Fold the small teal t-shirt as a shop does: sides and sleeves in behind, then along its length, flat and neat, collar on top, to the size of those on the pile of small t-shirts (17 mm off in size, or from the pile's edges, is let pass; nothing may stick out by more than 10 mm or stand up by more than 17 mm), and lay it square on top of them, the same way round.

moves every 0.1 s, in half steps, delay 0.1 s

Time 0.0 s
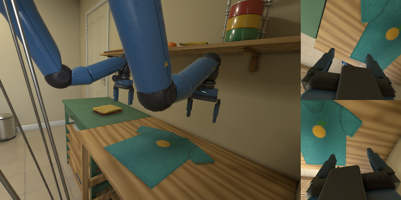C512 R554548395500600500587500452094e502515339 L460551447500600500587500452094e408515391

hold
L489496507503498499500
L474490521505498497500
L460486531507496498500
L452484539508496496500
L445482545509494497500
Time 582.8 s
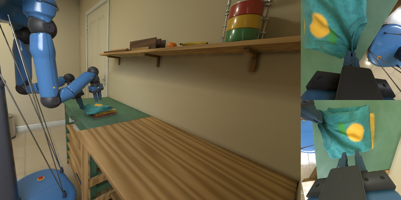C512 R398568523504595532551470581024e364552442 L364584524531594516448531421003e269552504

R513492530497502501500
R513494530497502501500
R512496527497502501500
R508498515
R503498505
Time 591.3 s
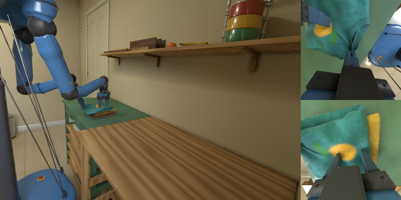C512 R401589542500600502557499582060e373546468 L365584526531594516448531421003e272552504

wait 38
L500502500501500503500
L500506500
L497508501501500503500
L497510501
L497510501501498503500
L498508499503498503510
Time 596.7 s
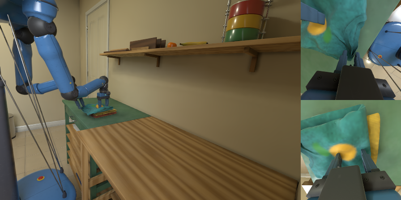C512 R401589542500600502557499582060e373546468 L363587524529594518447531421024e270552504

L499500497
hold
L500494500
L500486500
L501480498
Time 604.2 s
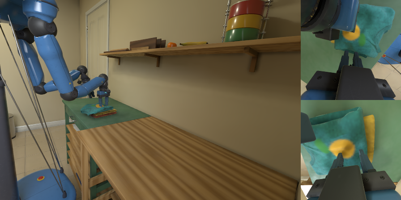C512 R401583542501600508555493583047e373547466 L377569545526595515447527420016e297550512

R513494504502500501500 L524512531494500504500
R519492506502500501491 L525514531494500506497
R523494507 L525516533495500509500
R525494508502500501491 L525518533495500509500
R524494510 L524518529494498506500
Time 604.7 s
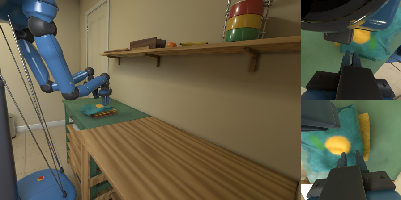C512 R406581544501600509555492583022e375546468 L384573554520598509445519419010e307547519

R524496510500500500490 L523518526494498506497
R522498509 L520518523496500507500
R518498508 L517518520496500507500
R516502507 L514518515495500509500
R515506507497500501500 L513518513495500509495
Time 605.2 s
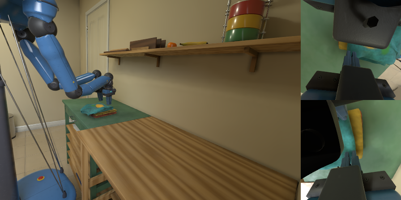C512 R412581547501600510555492583009e378544472 L390578561513599504445510417004e315542524

R513512506495500503500 L513518513497500510500
R513514506493500502491 L511520510497500510500
R509514505493500502500 L508518507498498508500
R506514502495500503500 L504516506499498504500
R502512501497500501500 L501516503497500501500
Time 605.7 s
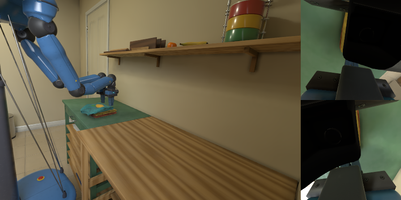C512 R415585548498600504555497583009e381541476 L393584563504600500445502417000e320539527

R500512500497500501500 L500514500497500501500
R500512500 L499512497
R500510500 L501512498
R500510500 L500510500499500502500
R498510499 L500508500
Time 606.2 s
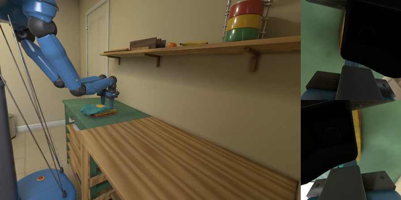C512 R416588548498600503555499583000e381541476 L393588564503600499445501417000e321538528

L500506500
hold
R500502500497500501500
hold
R500500500500500500500
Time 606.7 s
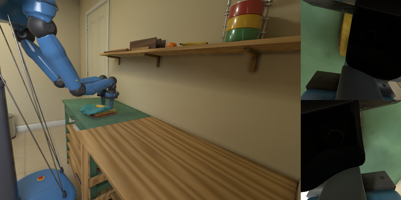C512 R416589548497600502555500583000e381541477 L393588563503600499445500417000e321538528

L498502499
R500502500
hold
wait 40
R502500501 L502502501
L503502503500502500500
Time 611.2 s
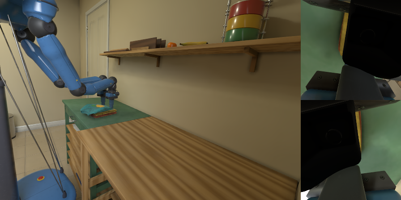C512 R416589548497600502555500583000e381541477 L393588563503600499445500417000e321538528

R503502503 L503502503
R505502504 L503502503
R507502504500502500500 L505502504
R505500504 L505500504
R505500504 L505500504
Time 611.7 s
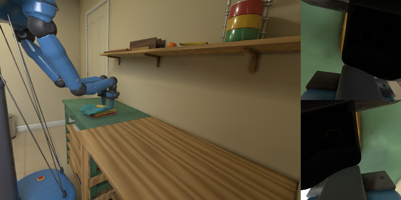C512 R417589549497600502556500583000e382540478 L394589564503600498444500417000e322537528

R507500504 L507500504
R507500504 L507500504500502500500
R506500502 L507500504
R504500501500502500500 L505500504
R503500503 L503500503
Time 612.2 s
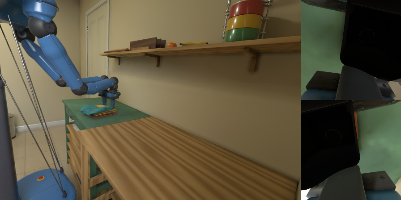C512 R418589550497600502556500583000e383539479 L396589566502600498443500418000e324536529

R503500503 L503500503
R504498501
R502498501 L502498501
hold
hold
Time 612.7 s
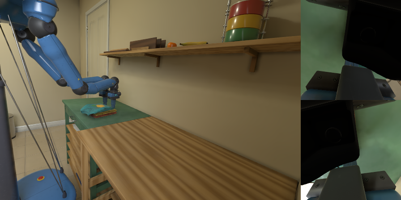C512 R419589550497600502557500582000e383539479 L396589566502600498443500418000e324535530

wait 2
R500500500
hold
R500500500500500500510 L500500500500500500510
R500494500500500500507 L500494500498500499507
R500486500497498501508 L500488500497500501508
R499482502 L498484499497498501500
R499484502497498503508 L498486499497498503500
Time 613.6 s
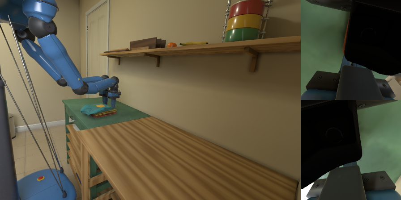C512 R419587551497600501556501583009e384538480 L396587566502600497444499417009e325535530

R498488499497498503500 L498488499495498503504
R499492497495500503506 L498490499495498503508
R496494499495500503500 L496494499495500503500
R494496498494500504504 L495496496494500504505
R493498496492500506500 L492496493494500504500
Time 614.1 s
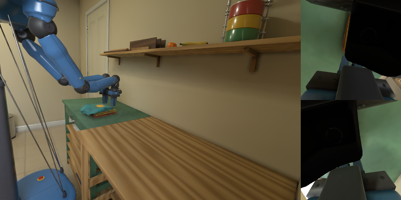C512 R419585551494600497555506583019e385536483 L396585566499600493445494417019e326533532

R492498493492500504505 L489496490494500504505
R490498492492500504500 L487496489492500506500
R490498491492500506504 L489496490492500506504
R494498494494500504500 L490498491492500504500
R495500496494500504500 L492500491494500504500
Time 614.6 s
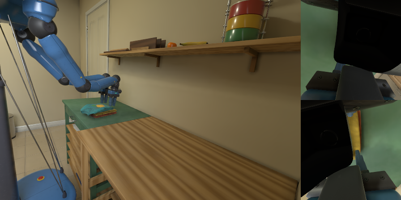C512 R416584549489599490555515582028e386535484 L393583563495599486445485418028e326533533

R495500496 L493502496496500505500
R499502497497500503500 L499504497497500503500
R498506499497500503500 L500506500496500501500
R500510500497500501500 L500510500497500501500
R500510500497500501500 L500512500497500501500
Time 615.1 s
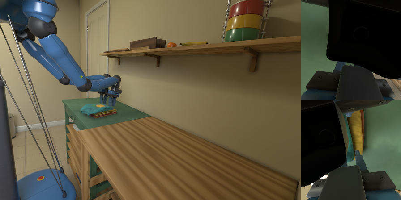C512 R416585548486598486554519582028e387534486 L392585563492598482446480418028e327532534

R500510500 L500512500
R500508500 L500510500
R500508500 L501508498
R500508500 L501508498
R500506500 L500508500
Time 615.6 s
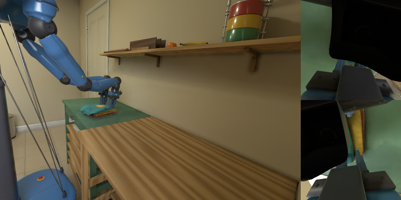C512 R416588548486598485554520581028e387534486 L392588562492598481446480419028e328532534

R500506500 L500506500
R500508500 L500506500
R500506500
hold
hold
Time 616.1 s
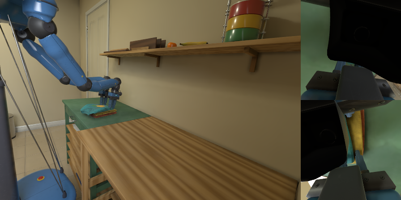C512 R416589548486598485554520581028e387533486 L392589562492598481446480419028e328532534

R500502500500500500497 L500502500500500500497
R499502497
R499502497500500500495 L499500497
R499502497
R499502497500500500497 L499500497500500500494
R498502499500500500496 L498500499500500500494
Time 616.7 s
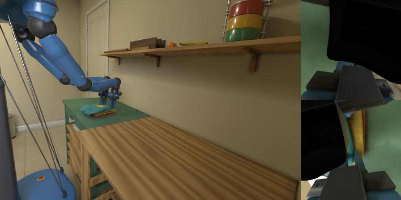C512 R415589548486598485554521581022e387534486 L392589562492598481446479419022e327532533

R500502500 L498502499
R500502500500500500497 L498502499500500500497
R499502497
R499502497501500498497 L499502497500500500497
hold
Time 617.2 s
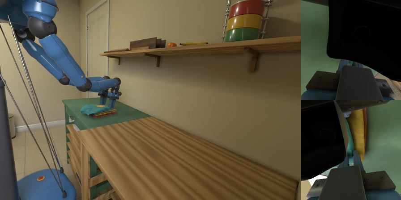C512 R415589547486598484554521581015e386534485 L391589562492598481446480419015e327533533

R499502497500500500497 L499502497499500502497
L499502497
R499504497 L497502497
hold
L499502497
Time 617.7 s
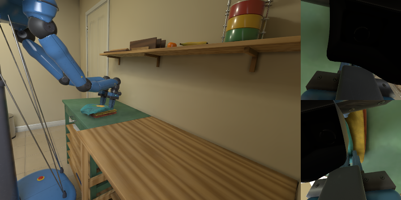C512 R415589547486598484554521581013e386534485 L391589561491598481446479419013e327533533

hold
hold
R497502497500500500494 L499502497500500500494
L497500497
R497502495
R497502495 L497502495
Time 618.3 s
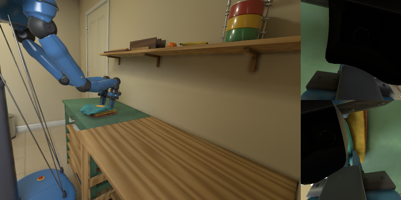C512 R415589547486598485554520581011e386535485 L391589561491598481446479419013e326533533

R497502495 L497502495
R497502495
L497504497
L497504497500500500497
hold
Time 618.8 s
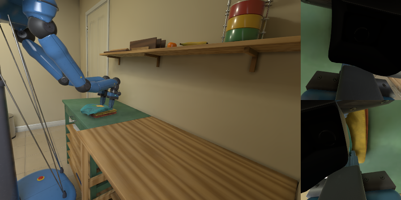C512 R414589546486598485554520581005e386535484 L391588560492598481446480418006e326533532

hold
hold
hold
L498506499499500502507
hold
hold
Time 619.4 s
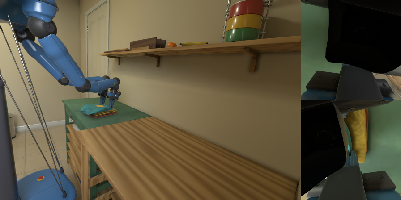C512 R414589546486598485554521581005e386535484 L391588560491598481446479418006e326533532

hold
R500498500 L498504499
R500496500 L498500499
R500494500 L500496500
R500494500 L500496500
R499494502500500500497 L500496500
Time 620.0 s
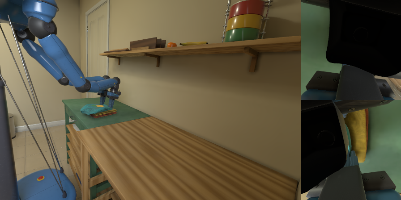C512 R414588546486598484554521581004e386535484 L391587560491598481446479418006e326533532

L499496502
R501496503 L501496503
R504498501500500500504 L503496503
R504498501 L504498501
hold
